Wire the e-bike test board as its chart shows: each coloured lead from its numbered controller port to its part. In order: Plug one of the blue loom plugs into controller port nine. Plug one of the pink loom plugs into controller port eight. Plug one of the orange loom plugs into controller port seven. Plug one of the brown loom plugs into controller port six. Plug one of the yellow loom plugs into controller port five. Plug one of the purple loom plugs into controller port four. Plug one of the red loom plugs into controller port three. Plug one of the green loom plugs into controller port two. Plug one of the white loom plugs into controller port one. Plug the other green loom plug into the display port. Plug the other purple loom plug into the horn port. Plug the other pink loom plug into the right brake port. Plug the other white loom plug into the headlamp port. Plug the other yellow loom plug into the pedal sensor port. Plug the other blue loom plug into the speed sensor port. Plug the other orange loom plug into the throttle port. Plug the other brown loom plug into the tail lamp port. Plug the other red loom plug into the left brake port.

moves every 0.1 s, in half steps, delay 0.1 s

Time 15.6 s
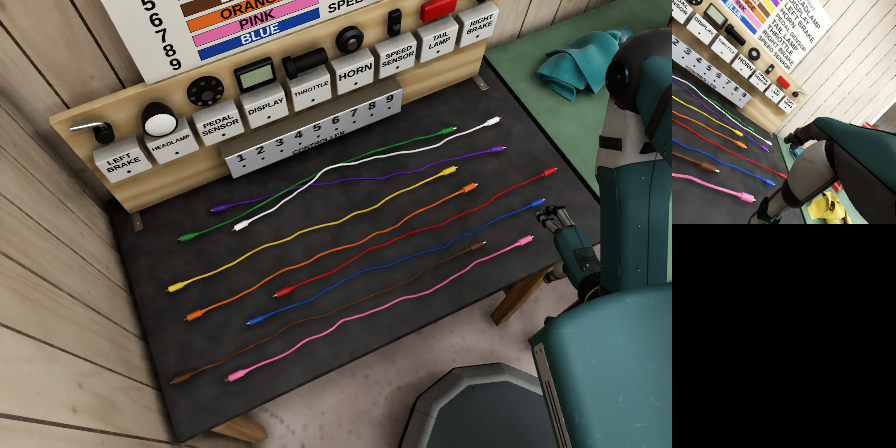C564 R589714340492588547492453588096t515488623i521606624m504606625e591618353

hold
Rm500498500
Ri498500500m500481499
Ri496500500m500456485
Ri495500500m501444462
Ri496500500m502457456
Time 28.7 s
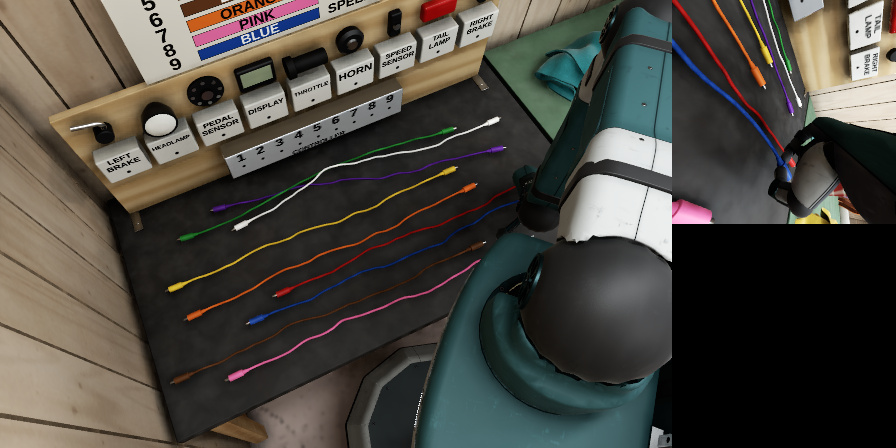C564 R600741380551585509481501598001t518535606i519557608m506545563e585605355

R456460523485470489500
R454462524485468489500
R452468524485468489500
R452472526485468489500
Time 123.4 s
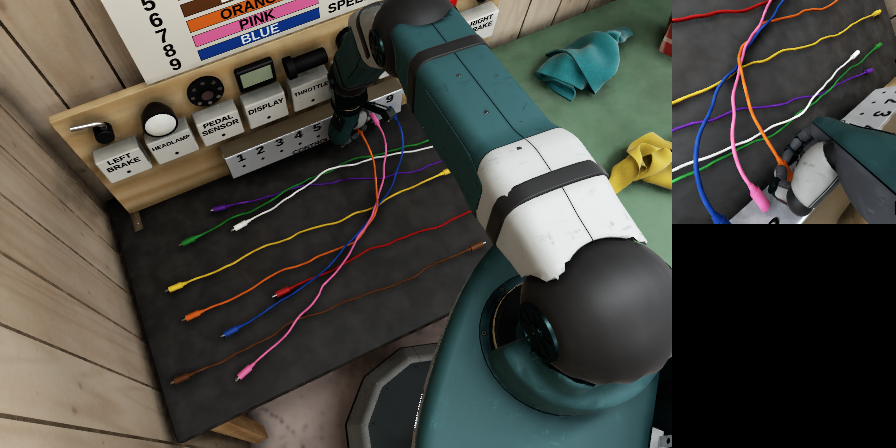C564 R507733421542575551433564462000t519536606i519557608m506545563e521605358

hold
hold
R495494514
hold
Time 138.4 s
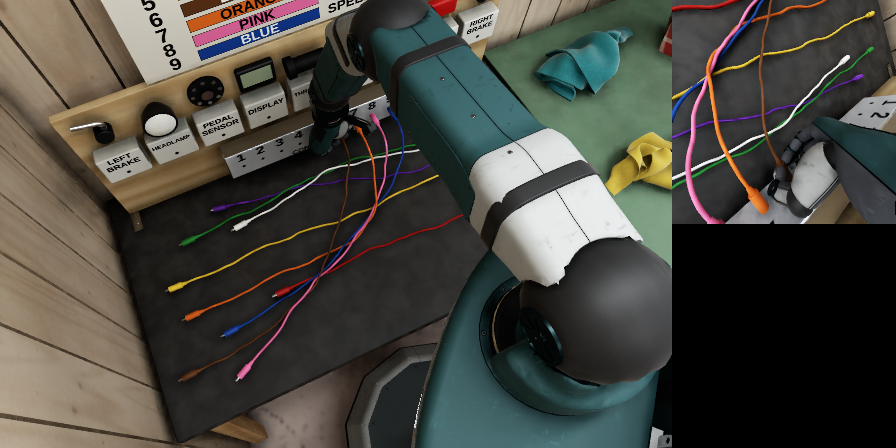C564 R496733417540574554431563465002t519534606i519555608m507546562e515603355

R493496517
R492496521
R490496521
R492494519
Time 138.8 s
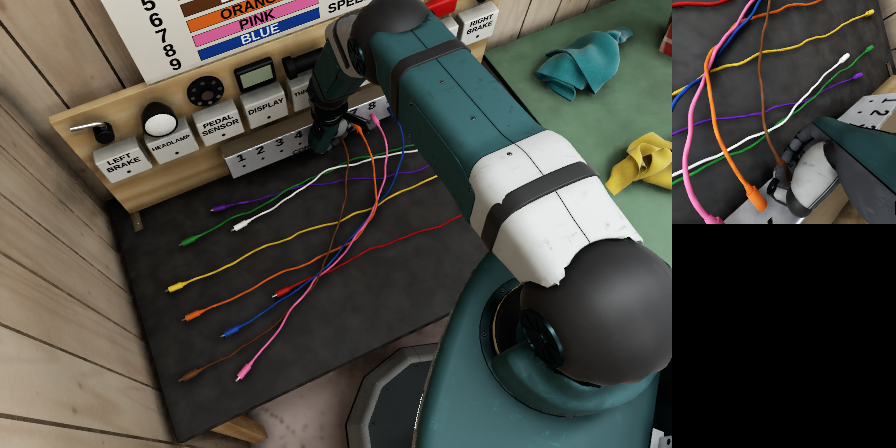C564 R496733418540574554431563465001t519534606i519555608m507546562e515604355

hold
hold
R495496510
R496498506
hold
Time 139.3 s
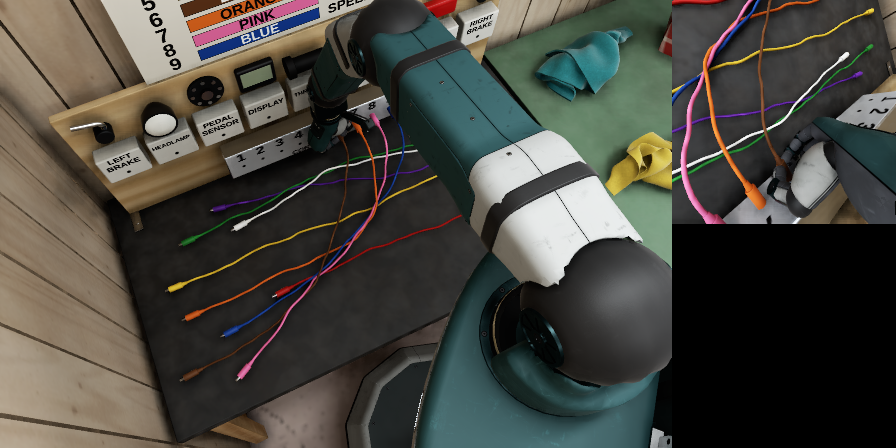C564 R496733418540574554431563465001t519534606i519555608m507546562e515605355

Rt499512494i503485489
Rt499504498i501494497
Rt500499500i500501500
Rt500496501i500503500
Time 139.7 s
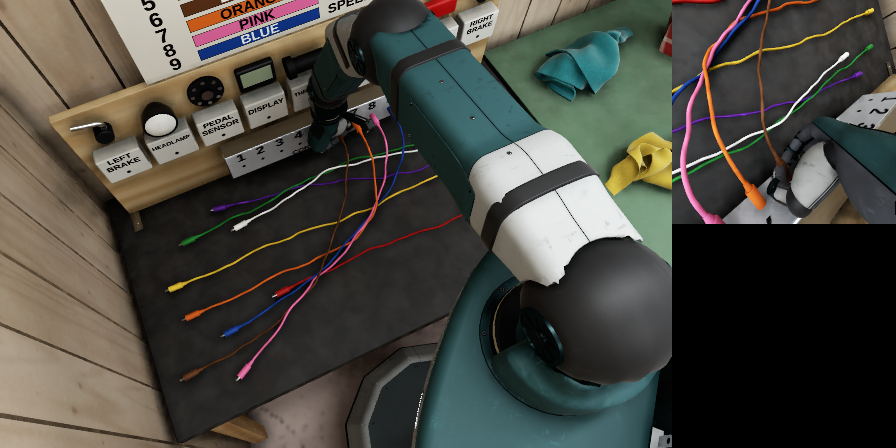C564 R496733418540574554431563465002t520534606i519555608m507546562e515605355

Rt500494501i500505500
Rt498492499i499511499m500499505
Rt498494501m500499506
Rt498499500i498506500m500498508
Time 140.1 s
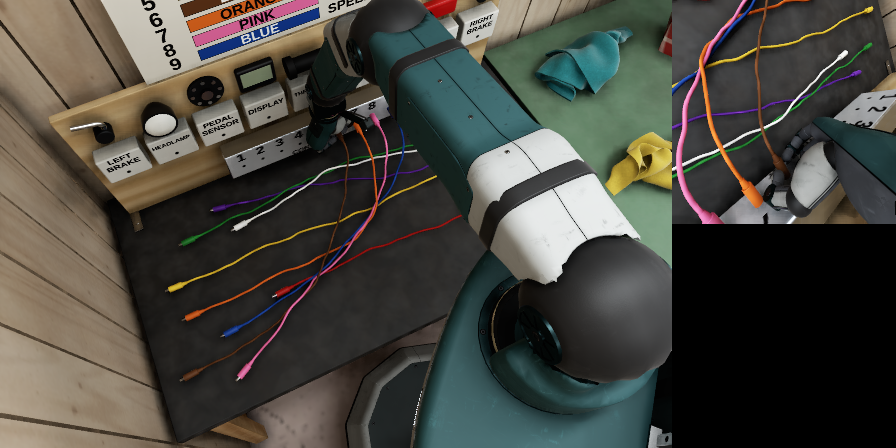C564 R495733419539574554430563465012t519527606i519563608m507545565e514605355

R500498496i499501500m500499507
R497484482500498500500
R497468466500496500500m500500503
R506450446
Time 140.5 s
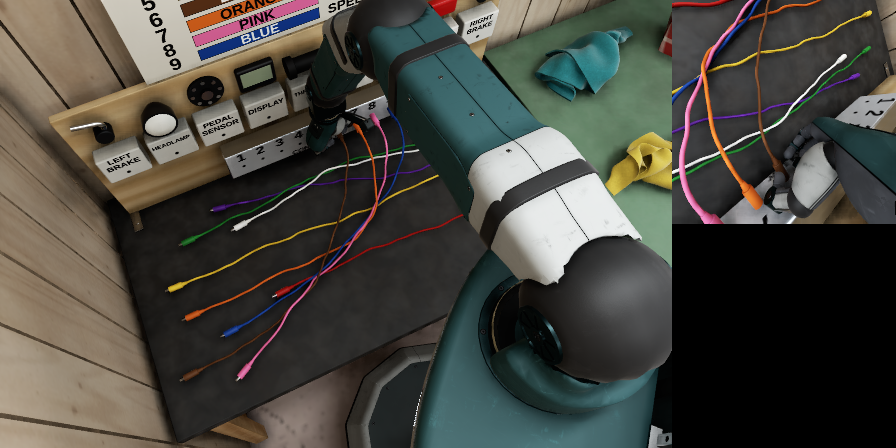C564 R495731417539574555431563465013t518527607i517567607m507544573e514602355

R519444435502502502500
R537454443504514506500m500500501
R551472460505526508500
R556488478507534511500
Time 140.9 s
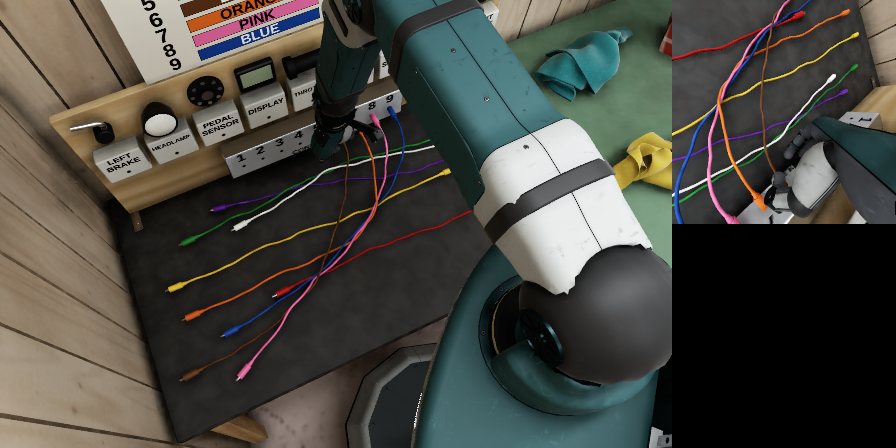C564 R498722406539574555428562468013t518527607i517566607m507543574e514585354

R555496490509534513500
R552500496509534513500
R550502498507534513500
R548502498507534513500
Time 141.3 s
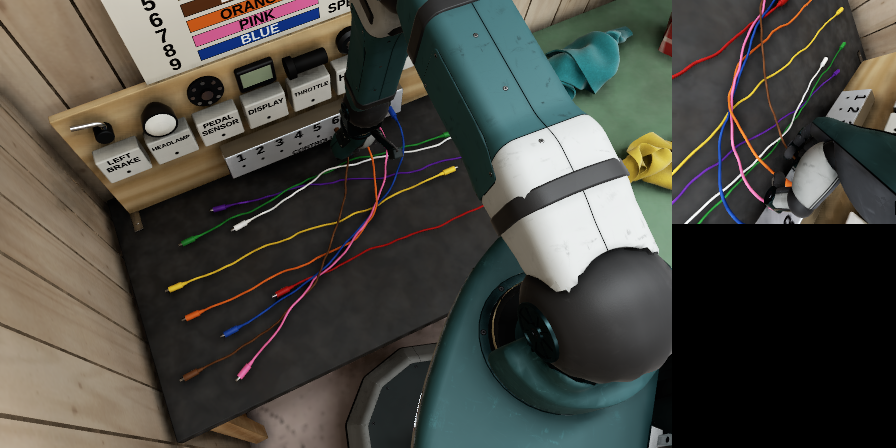C564 R511720403546575548417556493013t518527607i517566607m507543574e519581355

R550504498509534513500
R550504498509534515500
R550504498509534515500
R550506498509532515500
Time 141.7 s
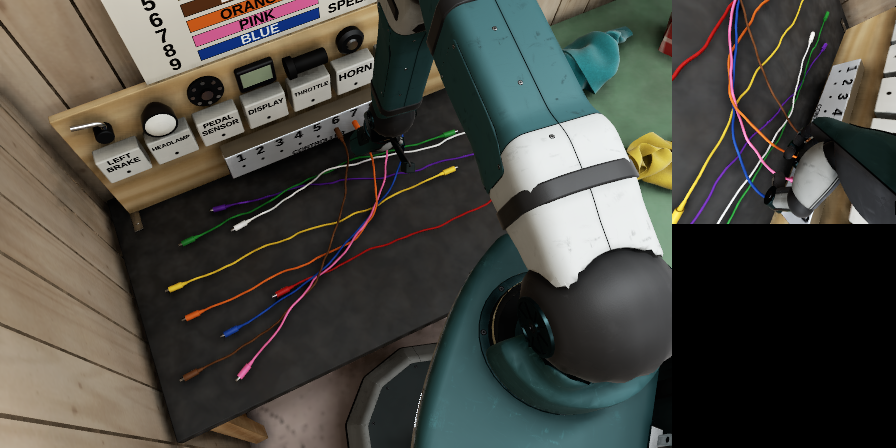C564 R521721402549577541413547517013t518527607i517566607m507543574e526580357

R550508500509532515500
R550508500509532515500
R550508498509532515500
R550510498511532515500
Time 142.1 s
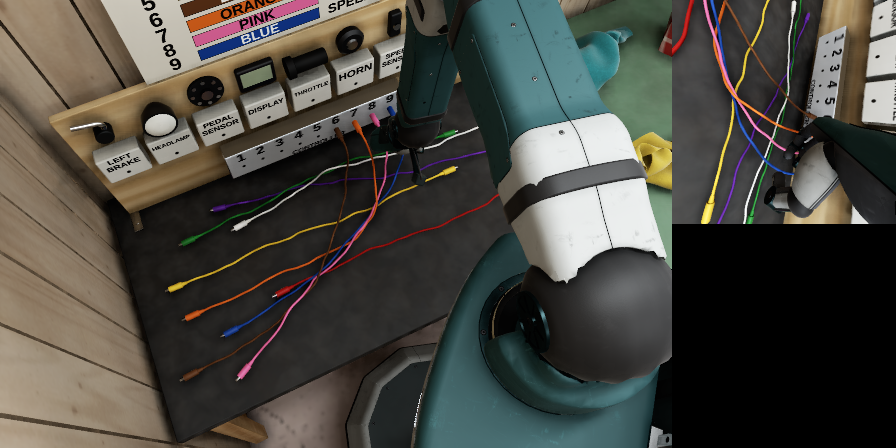C564 R531723401550580534416536540013t518527607i517566607m507543574e532582359

R550510498511532515500
R550510498511532515500
R550510498511532515500
R550510498511532517500
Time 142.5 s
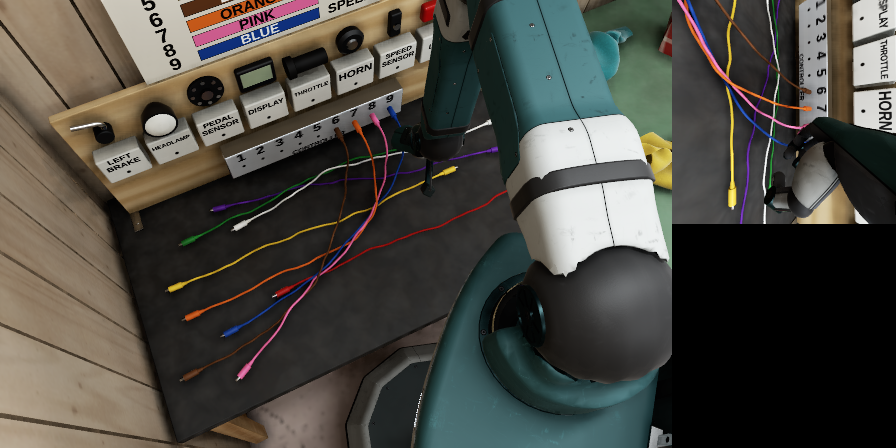C564 R541725400548583529425523562013t518527607i517566607m507543574e540585361

R550514498511532517500
R550518498511532517500
R550526500513530515500
R546540500513528515500
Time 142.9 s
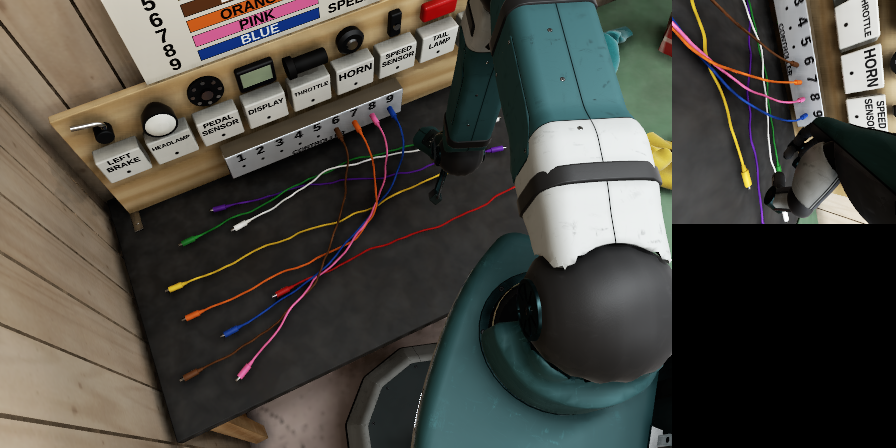C564 R550728400545586525437511577013t518527607i517566607m507543574e547589362

R540552501511526513500
R526550502507516509500
R510538503
R502520500
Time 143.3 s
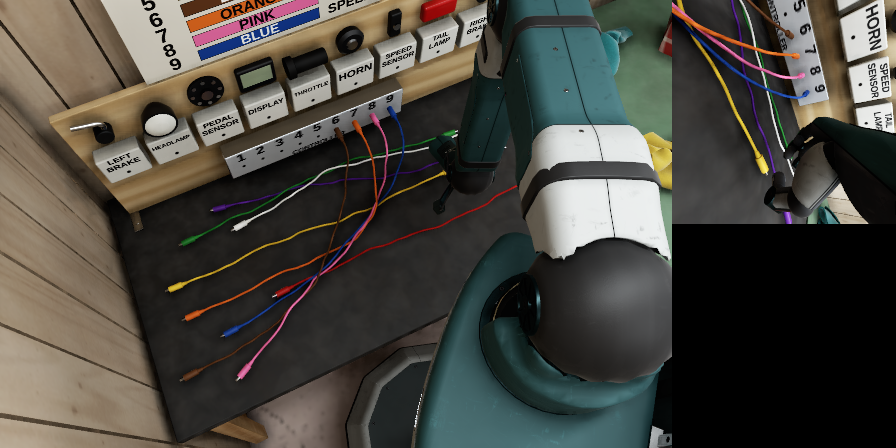C564 R558738400540588524451499587013t518527607i517566607m507543574e553601363

R500508500500500500500
R500500500
hold
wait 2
R494514506498500500500
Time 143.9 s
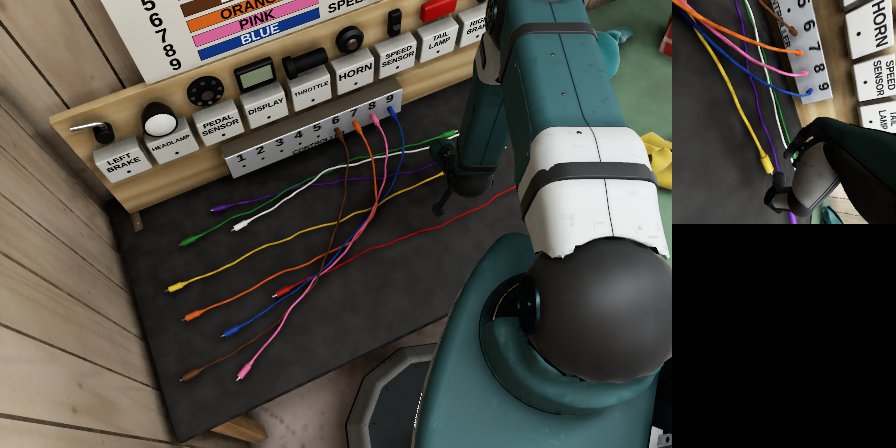C564 R558740400540588524451499587013t518527607i517566607m507543574e554604363

R489530509498498502500
R489536509498498502500
R492532505
R494526502
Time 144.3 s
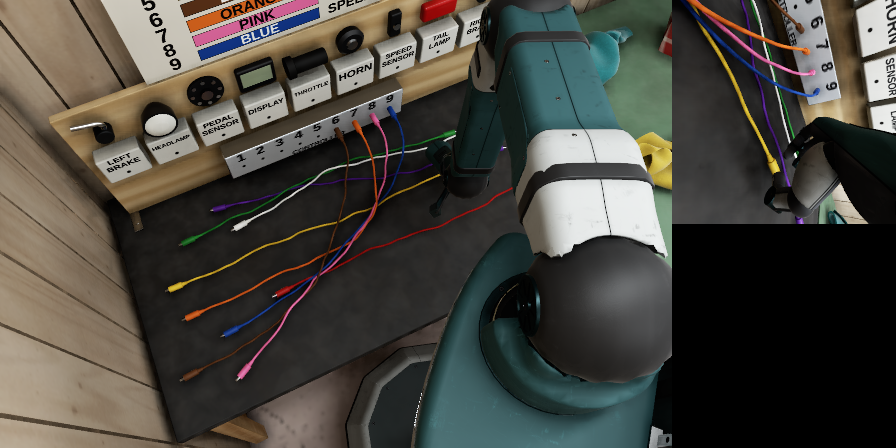C564 R557744401540589523451500587013t518527607i517566607m507543574e553608363

R498520500
R498510500500500500500
hold
R500504500t500505500i500496501
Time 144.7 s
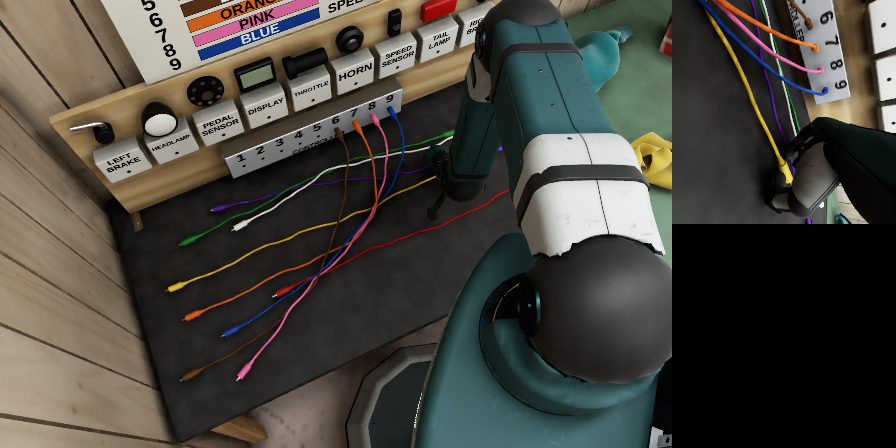C564 R556748402540589523450500587013t517527606i517566607m507543574e552612362

hold
hold
Ri501495500
hold
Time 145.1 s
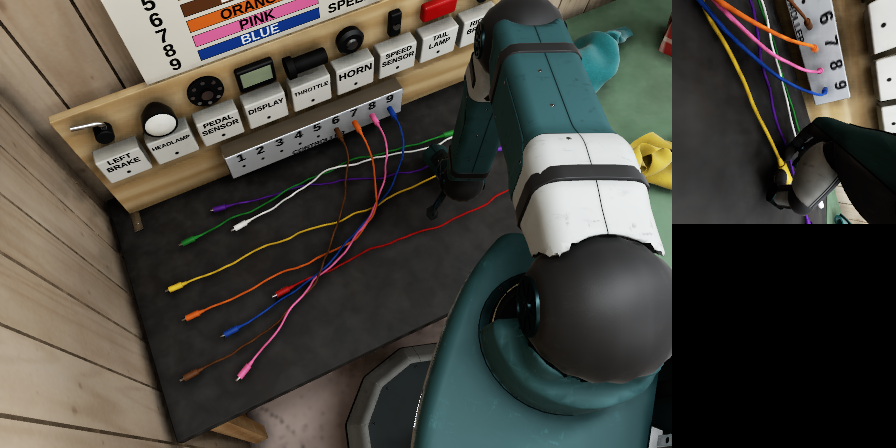C564 R556748402539589523450499587008t517531606i518564607m507543574e552612362

Rt501501500i501495500
Rt500502500i500496501
Rt500503500i500496501
Rt500503500i500496500
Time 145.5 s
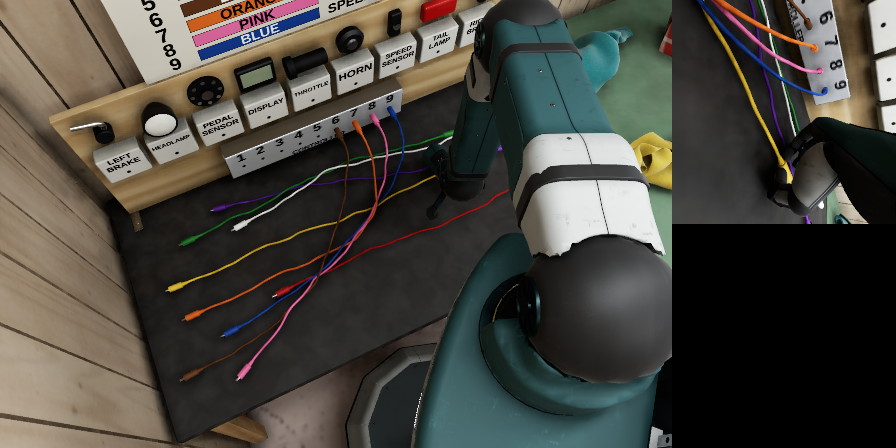C564 R556748403539589523451499587004t517533606i518560607m507543574e552612362

Rt501501499i501497499
Rt502509495i502490495m500500497
Rt502516490i503484490
Rt502519489i503483489m500500497
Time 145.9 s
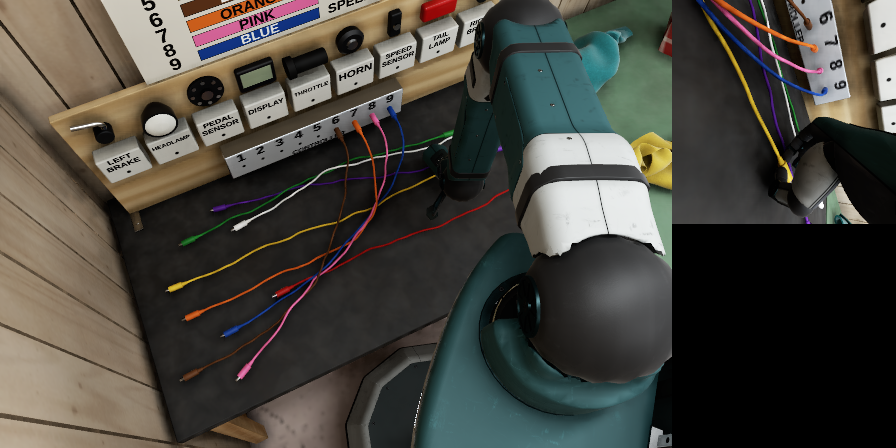C564 R556748403539589523451499587001t518535606i519558607m507543574e552612362

R500502496i503483489m500500497
R500498494i503482489m500500497
R500490496m500500497
R502482498m500500497
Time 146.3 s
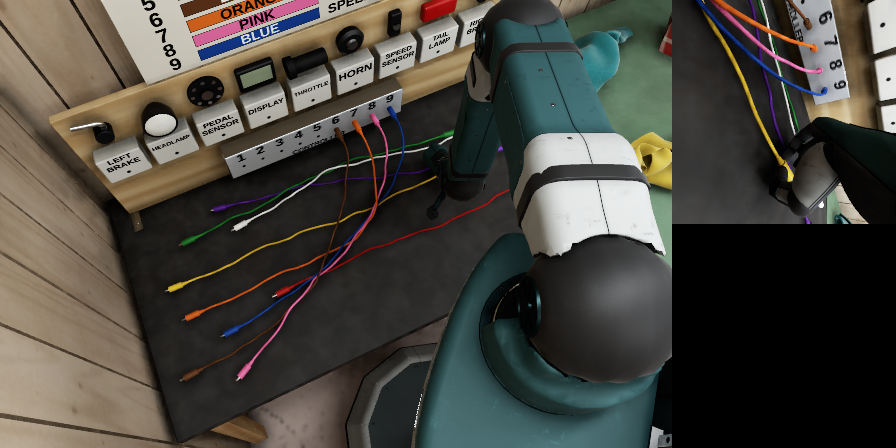C564 R556748402539589523451499587000t518536606i519557607m507544570e552612362

R502472500t502515491i503485491m500500497
R500468500t501511494i502489494m500500497
R500476500t501508496i502491496m500500497
Rm500500497
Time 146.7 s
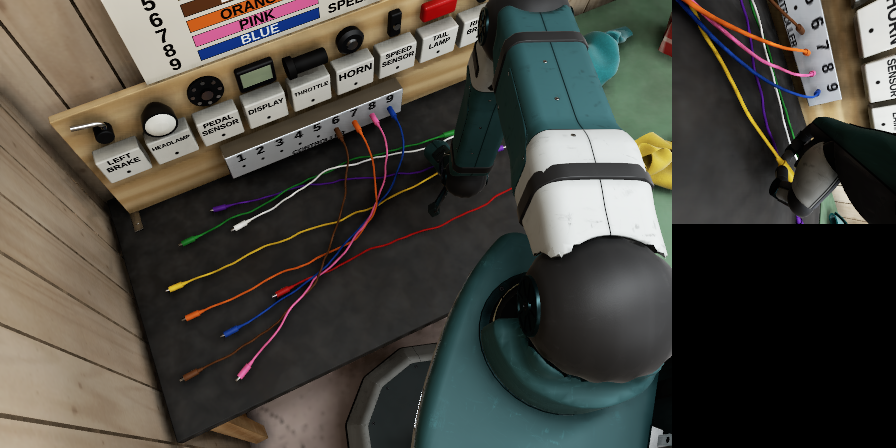C564 R556743402539589523450500587000t517536606i518557608m507544566e552606363

Ri502491495m500501498
hold
R498496500498498500500
R486474501496492496500
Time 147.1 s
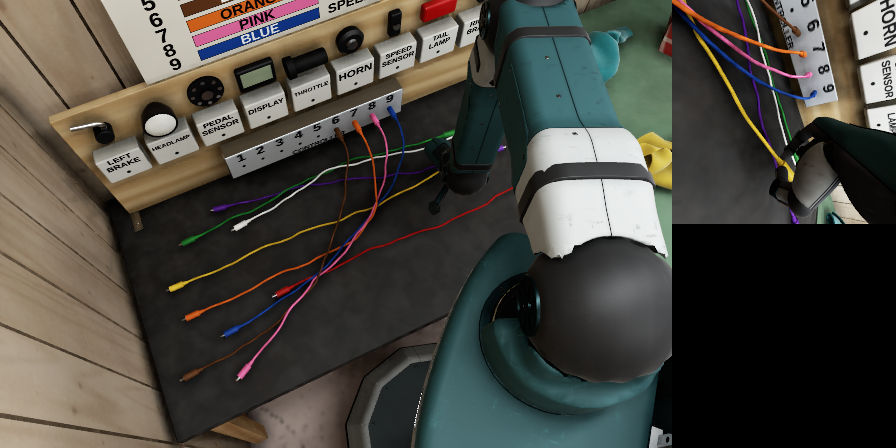C564 R556742402540589523450500587000t517536606i519557608m507544563e552605363

R472448500493484491500
R458434499489476487500
R450430498487472485500t502510495
R448442498487470485500t502512494i502489493
